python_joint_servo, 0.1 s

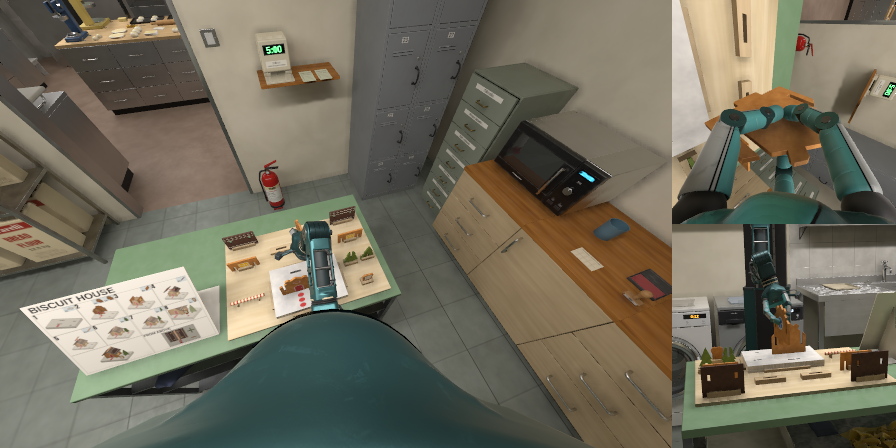R joints -7 13 99 19 -101 10, 567 124 197, 74 28 -62, 67 -20 71, 4, tips 0 -9 150, 6 3 152, -13 8 152. Torso joints 834. Base. Camera 103 -2 900, 59 -1 -81, -2 -100 0
arm.servo_j([-0.127, 0.232, 1.724, 0.334, -1.761, 0.175])
arm.gripper.move(0.004)
arm.move_thumb(0.000, -0.009, 0.150)
arm.move_index(0.006, 0.003, 0.152)
arm.move_middle(-0.013, 0.008, 0.152)
torso.move(0.834)
base.move(0.000, 0.000, 0.000)

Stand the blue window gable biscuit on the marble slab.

arm.servo_j([-0.054, 0.259, 1.646, 0.379, -1.848, -0.210])
arm.gripper.move(0.000)
arm.move_thumb(0.000, -0.007, 0.149)
arm.move_index(-0.004, -0.002, 0.146)
arm.move_middle(-0.001, 0.001, 0.146)
